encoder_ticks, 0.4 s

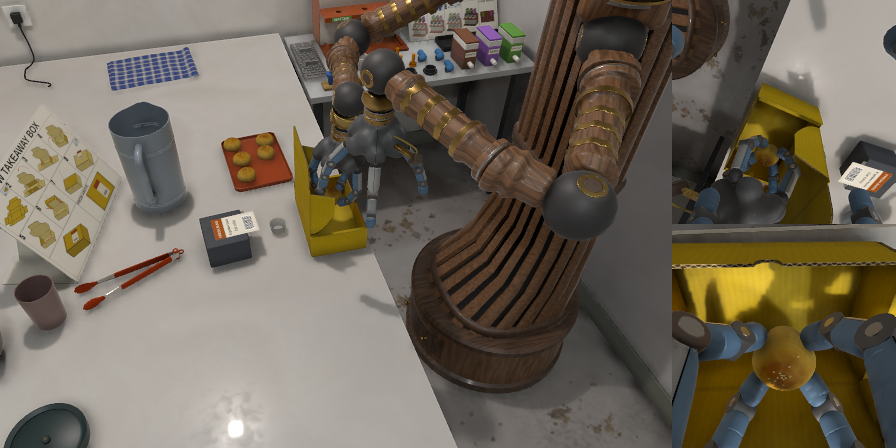R joints 26 59 -89 107 50 -95 33, 613 38 861, 18 5 -98, 71 69 16, 44, tips 0 -32 179, 32 0 178, 0 31 178, -31 0 178. L joints 58 80 -83 124 87 -98 -45, 565 232 1047, 0 -6 -100, 33 94 -5, 195, tips 0 109 179, 110 0 179, 0 -110 179, -110 0 179. Torso joints 348. Base. Camera 876 1126 1836, -18 -70 -69, -97 25 0
2345,2715,1033,3269,2620,970,2427,44,0,-32,179,32,0,178,0,31,178,-31,0,178,2712,2963,1102,3457,3035,934,1538,195,0,109,179,110,0,179,0,-110,179,-110,0,179,348,0,0,2048

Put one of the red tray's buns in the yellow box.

2348,2714,1031,3271,2618,972,2426,40,0,-30,179,30,0,178,0,29,178,-31,0,178,2712,2963,1101,3456,3035,935,1537,195,0,109,179,110,0,179,0,-109,179,-110,0,179,348,0,0,2048
